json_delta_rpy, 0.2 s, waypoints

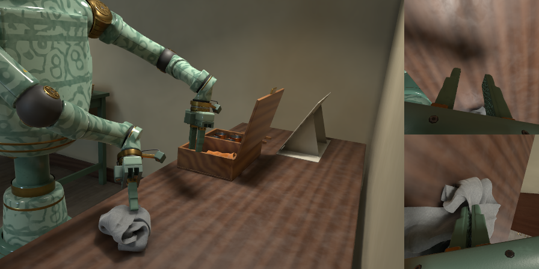R 405 -19 75, 50 -52 -69, 48 -49 73, 3. L 413 299 156, 1 -16 -99, 86 -51 10, 33. Base. Camera 903 -681 516, -41 87 -28, 89 45 7

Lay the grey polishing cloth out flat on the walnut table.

{"right": {"position": {"x": -1.7, "y": -2.2, "z": 16.9}, "rotation": {"roll": 1.2, "pitch": 0.8, "yaw": -0.8}, "grip": 0.05}, "left": {"position": {"x": -0.1, "y": 0.1, "z": 0.0}}}
